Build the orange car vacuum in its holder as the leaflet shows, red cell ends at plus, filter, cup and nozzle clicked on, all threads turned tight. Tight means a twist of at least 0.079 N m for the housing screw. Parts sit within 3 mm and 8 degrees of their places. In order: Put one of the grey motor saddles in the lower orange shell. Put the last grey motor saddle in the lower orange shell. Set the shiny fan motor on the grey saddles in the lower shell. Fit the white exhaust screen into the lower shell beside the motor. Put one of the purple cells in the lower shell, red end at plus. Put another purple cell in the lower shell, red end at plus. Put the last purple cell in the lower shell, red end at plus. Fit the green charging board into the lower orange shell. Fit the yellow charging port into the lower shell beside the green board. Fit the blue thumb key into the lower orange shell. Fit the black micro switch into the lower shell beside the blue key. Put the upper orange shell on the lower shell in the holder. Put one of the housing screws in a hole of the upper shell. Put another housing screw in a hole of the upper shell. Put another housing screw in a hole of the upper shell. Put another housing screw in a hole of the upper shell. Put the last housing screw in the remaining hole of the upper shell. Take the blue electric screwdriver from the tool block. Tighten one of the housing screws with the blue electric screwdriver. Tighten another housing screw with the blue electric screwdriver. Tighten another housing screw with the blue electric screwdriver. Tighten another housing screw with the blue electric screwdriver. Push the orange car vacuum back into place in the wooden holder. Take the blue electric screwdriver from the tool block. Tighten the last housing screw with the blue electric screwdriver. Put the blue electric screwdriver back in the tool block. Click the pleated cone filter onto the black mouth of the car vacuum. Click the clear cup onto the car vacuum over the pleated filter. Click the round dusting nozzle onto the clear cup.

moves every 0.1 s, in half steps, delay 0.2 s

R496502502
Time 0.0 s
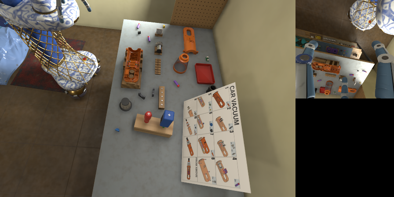C564 R421627427499600501532500595142t500418647i571541647m429541647e357543484

R496500500
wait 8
B502498501
B506493503
B511487506
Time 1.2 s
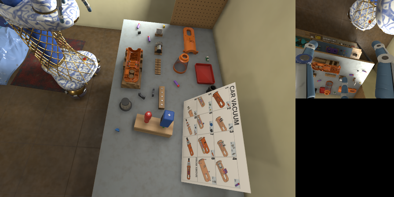C564 R421627427499600501532500595142t500418647i571541647m429541647e357543484

B517481509
B522475512
B527469515
B532464518
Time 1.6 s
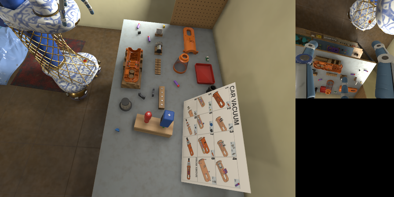C564 R426627421499600500530500595142t500418647i571541647m429541647e360543478

B536459520
B539456521
B543453523
B544451524
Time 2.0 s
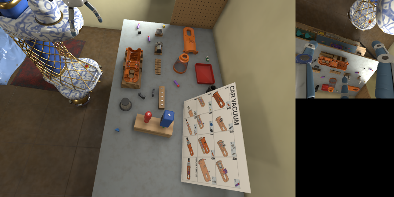C564 R439627406499600500525500597142t500418647i571541647m429541647e369543460

B545449525
B544448525
B545449524
B546451523
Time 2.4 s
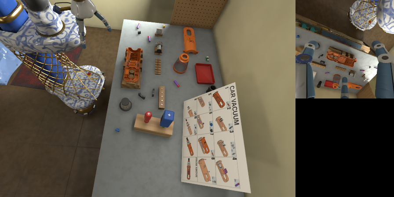C564 R452625388501600500518500598142t500418647i571541647m429541647e385543435

B543453523
B539455522
B536459519
B532464517
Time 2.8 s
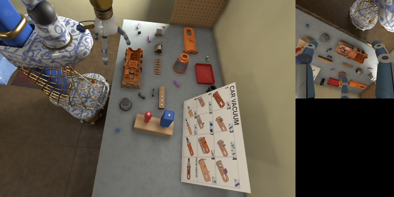C564 R475627370499600500511500599142t500418647i571541647m429541647e405544411

B527470515
B522475512
B517480509
B512487506
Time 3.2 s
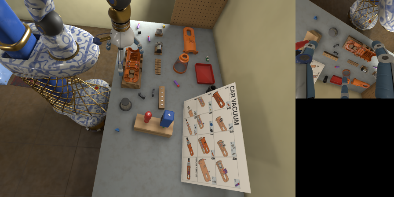C564 R489627359499600500506500600142t500418647i571541647m429541647e417544395

B506494503
hold
hold
hold
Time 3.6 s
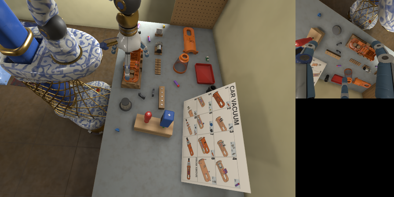C564 R494627355499600500504500600142t500418647i571541647m429541647e423544389

hold
hold
hold
R500506500e500506500
R500522500e500522500
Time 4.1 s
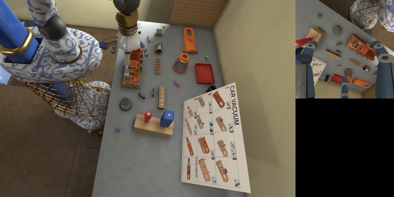C564 R494627355499600500504500600142t500418647i571541647m429541647e422544389

R500538500e500536500
R500544500e500542500
R500542500e500542500
R500532500e498538500
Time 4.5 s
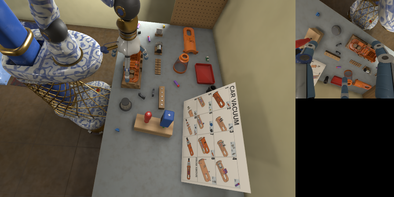C564 R494633355499600500504500600142t500418647i571541647m429541647e423548389

R500514500e498520500
hold
hold
hold
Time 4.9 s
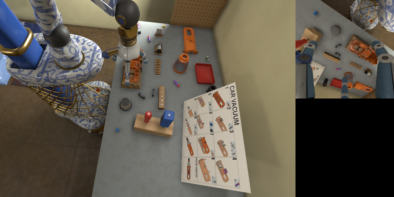C564 R494638356499600500504500600142t500418647i571541647m429541647e422556389

hold
R510520499500494500500t500505500i496498500m504498500
R522544498500488500500t500510500i491495500m509495500
R538574498500480500500t500512500i490494500m510494500
R548596497500474498500t500510500i491495500m509495500
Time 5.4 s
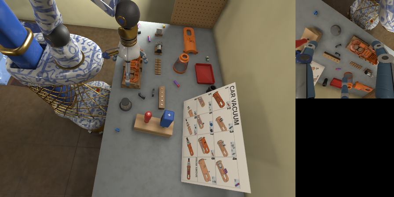C564 R494640355499600500502500600142t500419647i570540647m430540647e423556389

R554610496500470498500t500507500i491495500m509495500
R554612496500470498500t500505500i491495500m509495500
R552612496498472496500t500505500i491495500m509495500
R544608497498476496500t500506500i491495500m509495500
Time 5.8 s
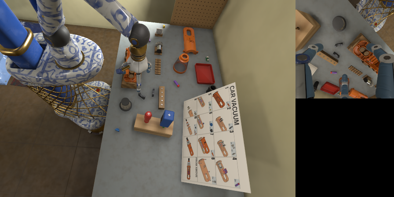C564 R504659355499600501484499599118t500433647i558534647m442534647e437561383

R528584497500484496500t500507500i491494500m509494500
R512554499t500508500i491494500m509494500
R502528500498498498500t500508500i490494500m510494500
R502514500t500508500i490494500m510494500
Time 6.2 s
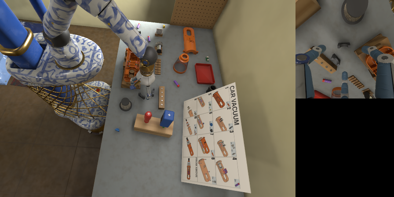C564 R513682354499600501467499594097t500440647i547527647m453527647e452570376

Rt500508500i496498500m504498500
Rt500508500i495498500m505498500
Rt500510500i497498500m503498500
Rt500504499i492496498m508496498
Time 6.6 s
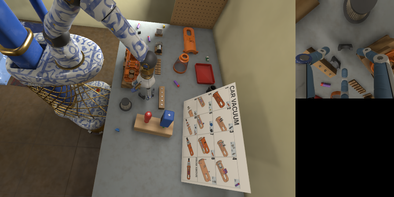C564 R514686354500600500466500594074t500450647i537521647m463521647e454572375

R500500500t500517495i476486491m524486491
Rt500504500i500500499m500500499
R500502500i506503502m494503502
R498510500
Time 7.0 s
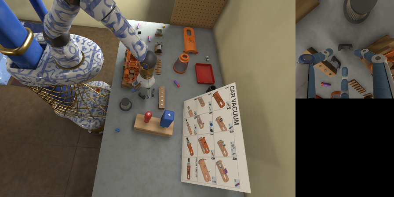C564 R514686354500600500466500594053t500460646i528516645m472516645e454571376

R498518500500498500500
R498526500
R498530502500498500500
R498524502
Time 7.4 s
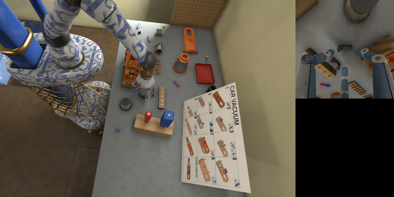C564 R513688354500600500466500594060t500462647i533519647m467519647e455572375

R500514500
R500506500
hold
hold
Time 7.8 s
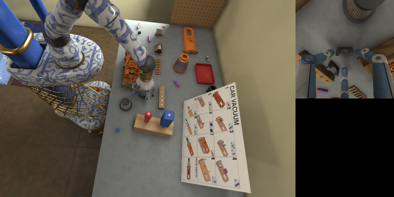C564 R513693355500600500465500594061t500462647i533519647m467519647e457574374

hold
Rt500506500i495497500m505497500
hold
Rt500506500m505497500
Rt500505500i495497500m505497500
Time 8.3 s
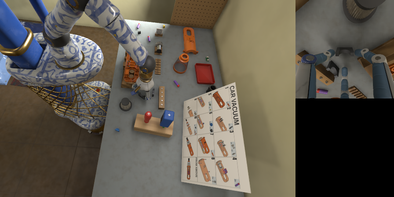C564 R513694355500600500465500594056t500464647i532518647m469518647e457574374

Rt500504499i495497499m504498499
Rt500506498i491495497m507496497
R500498500i492494496m506497497
R500494500t500508498i491492497m507496498
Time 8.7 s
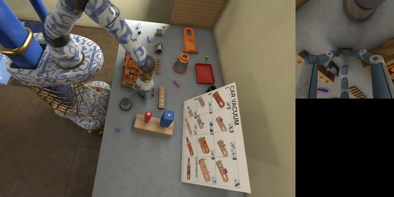C564 R513694355500600500465500594047t500468647i528517647m474515646e457574374

R500484500
R498472502i494491498
R497460510500498500500
R495448523500494500500
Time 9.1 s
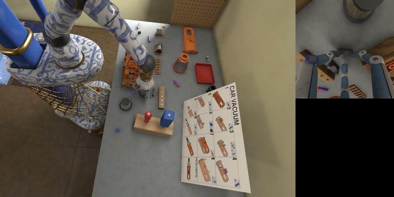C564 R513691355500600500465500594040t500469647i526518646m481511644e456574374

R493436541496490502500
R487426562494484503500i494490497
R483434582494480505500
R479450597493476507500
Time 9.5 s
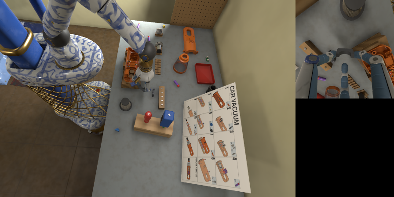C564 R512679361500600498460502591039t500469647i526518647m482510644e450568379

R478470607493474507500
R478484611493472507500
R479492613493472509500i495490497m499501500
R479498613493472509500
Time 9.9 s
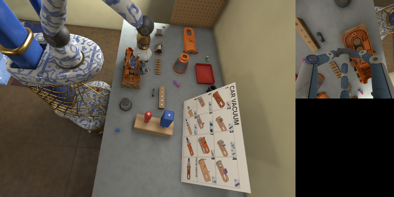C564 R507669383497600492443505582039t500469647i526517647m482510644e441561389

R476504611493472509500
R476508611493472509500
R478518609493474509500
R480532605495476509500e531518545
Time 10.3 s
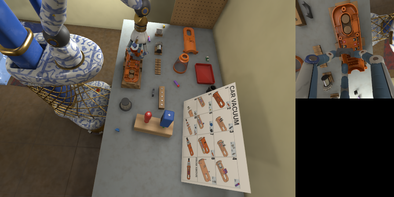C564 R501669407494599484427506568040t500469647i527517647m481511644e440561397

R485540580497480508500
R491540543498490504500
R496532515
R498518504502498500500
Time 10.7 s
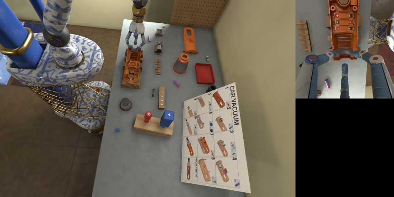C564 R497676426491597478416504555041t500469647i527517647m481511644e446564406

R500508500
hold
hold
hold
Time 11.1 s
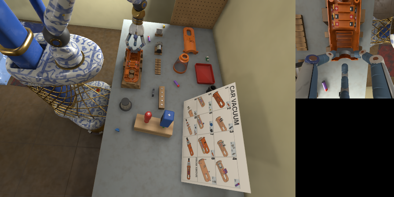C564 R497680427491597479416504554041t500469647i527517647m481511644e449566408

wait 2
R500502498
R500506496
R500508496
R500506498
R498506500
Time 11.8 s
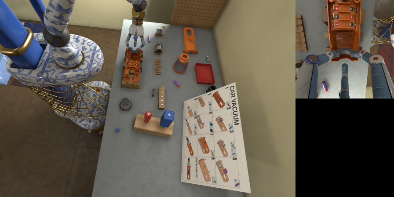C564 R497681427491597479416504554041t500469647i527517647m481511644e449566407

R498508502
R500508504
R502506504
R502502504
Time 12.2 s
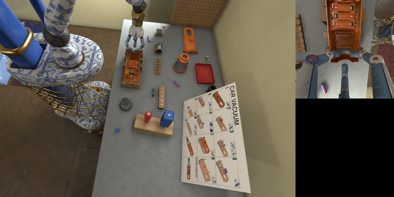C564 R497682427491597479416504554041t500469647i527517647m481511644e450567408

R504500504
R504500504
R502500502504498498500
R500500496513498494500
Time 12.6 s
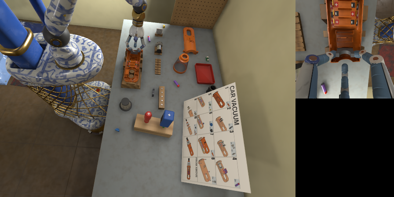C564 R497683428491597479416504554041t500469647i527517647m481511644e451567408

R497498488521500490500
R494500487525498489500
R493500489525498489500
R495502491517500492500
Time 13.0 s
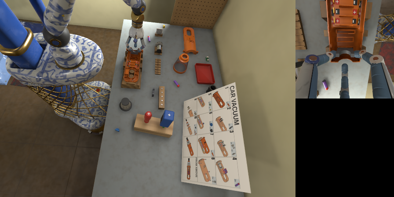C564 R498683427496599488416503554041t500469647i528517647m481511644e448565405

R497506494508500497500
R500504498504500500500
hold
hold
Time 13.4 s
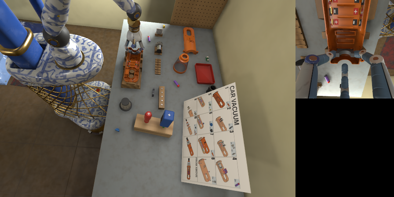C564 R497684426501600501415501553041t500469647i527517647m481511644e445563400

hold
Rt500506498i495493498
Rt500502500i499497500
Rt500499500i501500500
Rt500499500i501500500m499501500
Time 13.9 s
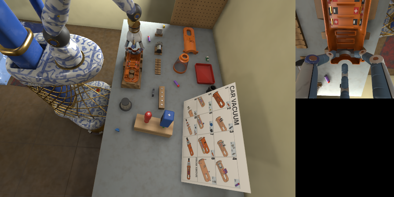C564 R497684426501600501415500553041t500469647i527517646m481511644e445563399

Rt500498500i502501500m498501500
Rt500498500i503501500m497502500
Rt500495500i505502500m493504501
Ri506501500m491505502
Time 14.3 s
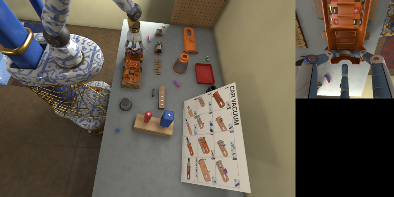C564 R497684426501600501415500553044t500467647i528518647m480512644e445563400

Rt500495499i507501500m492505502
Ri508501500m494503501
Rt500496500i509501501m496502501
R500496498i509501501
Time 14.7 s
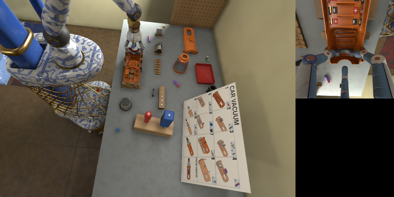C564 R497684426501600501415500553053t500465646i529519646m471517646e445563400

R500490498t500496501i509501501
R500480498i509501501
R498472498t500500501i500499500m502499499
R500470500t500506499i491496499m506496499
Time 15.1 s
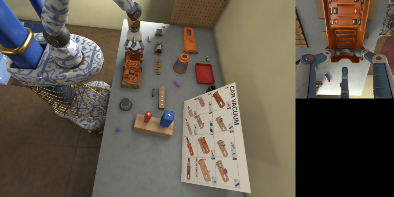C564 R497683426501600501415500553059t500462646i534519646m469518646e444562399

R500476500t500509499i487494498m509495498
R500486500t500501500i499500500m498501501
R500496500i502502501
hold
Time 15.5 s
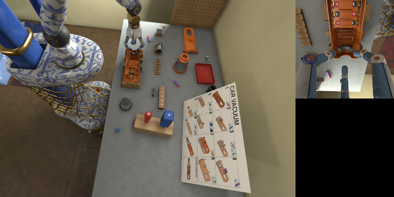C564 R497677425501600501415500553046t500467646i528515645m475515645e440560399

hold
R501500494500512500500t500497500i502501500m497502500
R505498487500526502500i502501500
R509498477500544502500i502501500
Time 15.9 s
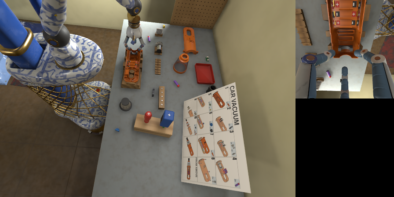C564 R497677425501600501416500554056t500464647i531518647m469518647e440560399

R513500470500560502500
R514500466500566504500
R514500466500568504500
R514500466500568502500
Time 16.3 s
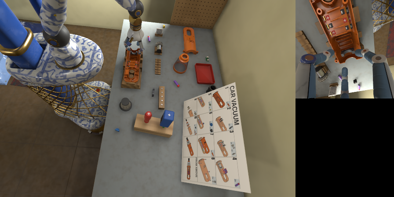C564 R499677420500600501441499581061t500461647i533519647m467519647e440561399

R515498468498568502500
R514498466498568504500
R514500466498566504500
R514500466498568502500
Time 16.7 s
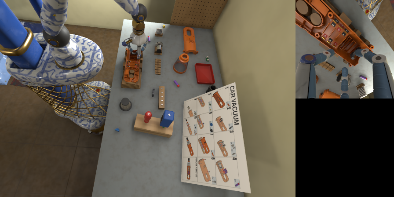C564 R502677413498600501489499599061t500461647i533519647m467519647e442561398

R515500468498568502500
R514500466498568502500
R514500466498566502500
R514498466496566502500
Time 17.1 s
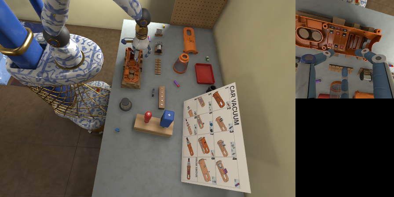C564 R505677406496600502540500592061t500461647i533519647m467519647e444562398

R512500466496568504500
R514500466496568502500
R515500468496566502500
R515498468496568502500
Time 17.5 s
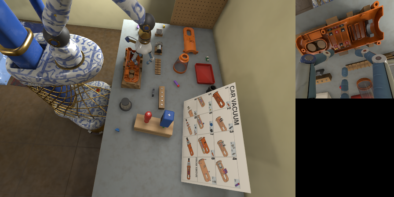C564 R508677398495600501580504560061t500461647i533519647m467519647e446564398

R514498466496568502500
R512500466496568502500
R512500466496566502500
R514498466496566502500e517512510
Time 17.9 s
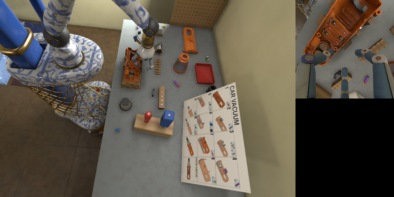C564 R511677391493600501599507512061t500461647i533519647m467519647e450565398

R514500466494568503500e519514510
R515500468494568503500e519514506
R514500466494566503500
R514500466494566503500
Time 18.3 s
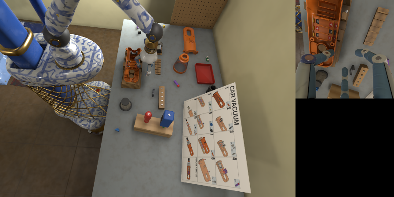C564 R515677384491600501592508461061t500461647i533519647m467519647e453568399

R514500466494568503500
R514498466494568503500
R512500466492566503500
R512500466492568503500
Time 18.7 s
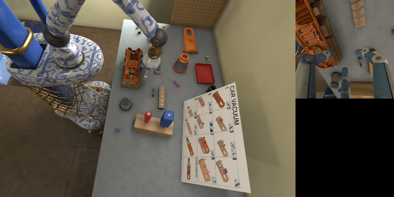C564 R518677376490599502560508421061t500461647i533519647m467519647e458571400

R515500468492566503500
R514500466492566503500
R514500466492568503500
R514498466492568503500
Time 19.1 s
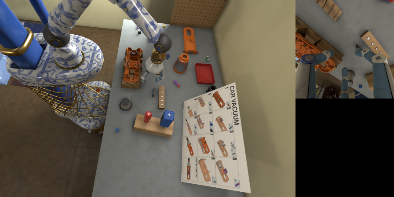C564 R521677369488599502513503401061t500461647i533519647m467519647e463576401

R514500466492568503500
R512508466490566503500
R511518469490560503500
R504528481494540501500
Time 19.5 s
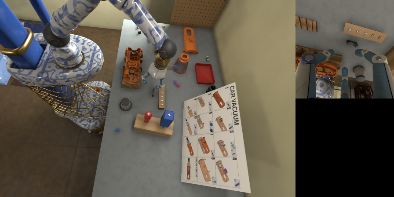C564 R524677362486599502462497407061t500461647i533519647m467519647e468581400

R499534492498518498500
R496526498500506500500
R498512498
hold
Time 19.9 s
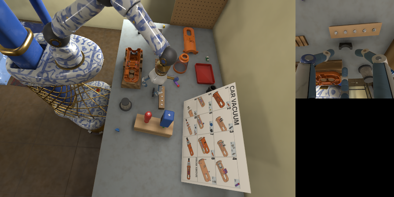C564 R525683358486599502440493420061t500461647i533519647m467519647e473586400

hold
R500500500
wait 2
R498508500
R494516501498500498500
R492526499498498498500
